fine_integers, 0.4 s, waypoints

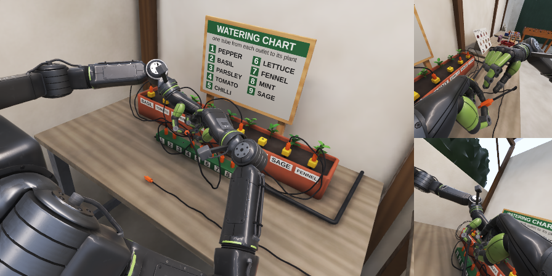R 526 -77 243, 21 73 -65, 42 53 74, 22, tips 15 21 125, 15 73 125, 7 44 75, -10 40 66, -22 39 60. L 533 -50 203, -51 -42 -75, -65 76 2, 5, tips 17 -28 107, 20 -51 108, 6 -45 62, -10 -43 55, -22 -42 51. Base. Camera -23 -470 664, 70 45 -56, 58 -81 8
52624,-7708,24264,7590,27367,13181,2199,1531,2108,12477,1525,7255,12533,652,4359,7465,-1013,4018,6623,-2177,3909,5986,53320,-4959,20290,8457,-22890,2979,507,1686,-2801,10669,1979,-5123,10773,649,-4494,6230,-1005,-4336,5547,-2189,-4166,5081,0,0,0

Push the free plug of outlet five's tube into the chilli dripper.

52431,-7718,24367,7587,27369,13163,2215,1543,2085,12479,1485,7258,12539,649,4360,7476,-1019,4087,6623,-2133,3835,5944,53126,-4961,20386,8453,-22887,2979,0,1565,-3038,10510,2111,-4170,10086,648,-4499,6226,-1018,-4365,5521,-2150,-4164,5085,461,3,1
